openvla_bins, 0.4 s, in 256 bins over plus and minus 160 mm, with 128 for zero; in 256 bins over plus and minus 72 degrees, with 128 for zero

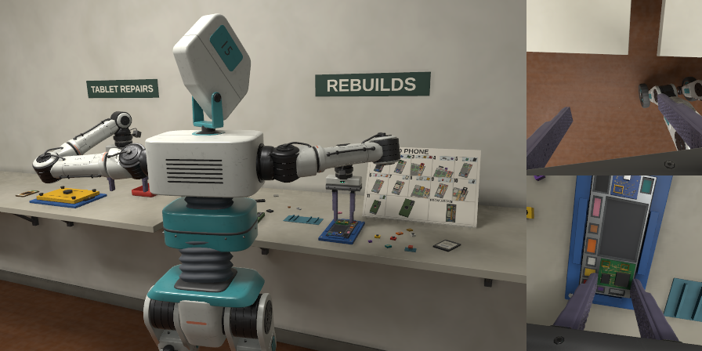R 308 165 1725, 4 97 24, -93 -6 37, 49. L -510 47 1709, 4 97 24, 97 2 -23, 128. Base. Camera 616, -4 -97 -24

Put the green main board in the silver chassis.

129 128 128 128 128 128 128 128 128 128 128 128 128 255 128 128 128
